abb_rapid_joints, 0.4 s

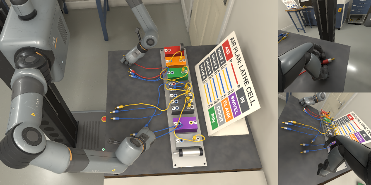R joints 84 102 -132 108 -16 24 77, 437 -347 119, 0 -1 -100, 57 82 -1, 39, tips 17 9 116, 27 84 117, 6 44 75, -13 40 67. L joints 76 46 -127 75 -43 67 70, 368 223 -1, -27 39 -88, 71 70 9, 13, tips 18 -26 107, 26 -67 109, 6 -44 75, -13 -40 67. Torso joints 722. Base. Camera 452 -737 1137, -2 54 -84, 100 -4 -5
T_ROB_R: MoveAbsJ [84.3,101.5,-132.2,108.2,-16.4,24.4,77.2], vmax, fine, tool0;
T_ROB_R: g_MoveTo 39.0;
T_ROB_R: Set_thumb [17.1,8.5,116.0];
T_ROB_R: Set_index [27.2,84.4,117.1];
T_ROB_R: Set_middle [5.6,43.6,75.1];
T_ROB_R: Set_ring [-13.1,40.0,66.7];
T_ROB_L: MoveAbsJ [75.7,46.3,-126.7,75.1,-42.9,67.0,70.3], vmax, fine, tool0;
T_ROB_L: g_MoveTo 13.0;
T_ROB_L: Set_thumb [17.7,-25.7,107.4];
T_ROB_L: Set_index [25.8,-66.9,109.1];
T_ROB_L: Set_middle [5.6,-43.6,74.9];
T_ROB_L: Set_ring [-13.1,-39.9,67.1];
Set_torso [722.4];
Set_base [0.0,0.0,0.0];

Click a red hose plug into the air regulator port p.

T_ROB_R: g_MoveTo 39.2;
T_ROB_R: Set_thumb [16.8,7.7,116.0];
T_ROB_R: Set_index [27.2,84.2,117.1];
T_ROB_R: Set_middle [5.6,43.6,75.2];
T_ROB_R: Set_ring [-13.4,39.9,66.7];
T_ROB_L: MoveAbsJ [75.9,46.6,-126.7,75.4,-43.1,67.1,70.4], vmax, fine, tool0;
T_ROB_L: g_MoveTo 4.4;
T_ROB_L: Set_thumb [17.7,-30.7,107.4];
T_ROB_L: Set_index [25.5,-58.7,109.1];
T_ROB_L: Set_middle [5.6,-43.7,74.6];
T_ROB_L: Set_ring [-13.2,-39.9,66.7];
